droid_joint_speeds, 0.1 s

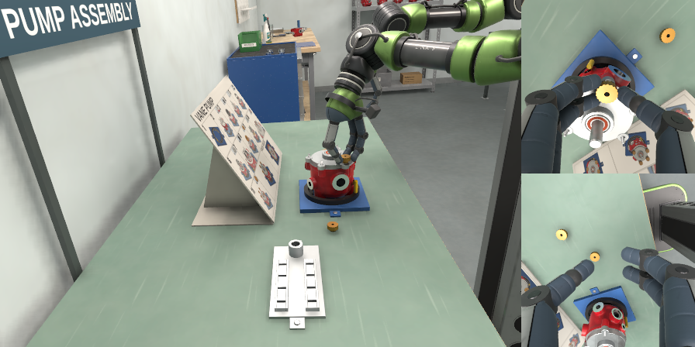R joints -25 -35 128 -23 -59 -142, 295 -163 1011, 0 0 -100, -99 12 0, 30, tips 0 -24 146, 12 23 147, -12 23 146. L joints -36 -21 114 -39 -89 -97, 323 132 977, -1 0 -100, 66 75 -1, 16, tips 0 18 144, 12 -16 146, -12 -15 146. Torso joints 842. Base. Camera 280 959 1319, 26 -87 -41, -97 -24 -9

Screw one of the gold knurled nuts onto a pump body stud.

[0.00, 0.00, 0.00, 0.00, 0.00, 0.00, 0.76, 0.000, 0.000, 0.000, 0.000, 0.000, 0.000, 0.000, 0.000, 0.000, 0.43, -0.32, 0.18, 0.86, 1.42, -2.05, 1.00, 0.000, -0.009, -0.005, 0.000, 0.000, 0.000, 0.000, 0.000, 0.000, 0.000, 0.000, 0.000, 0.00]
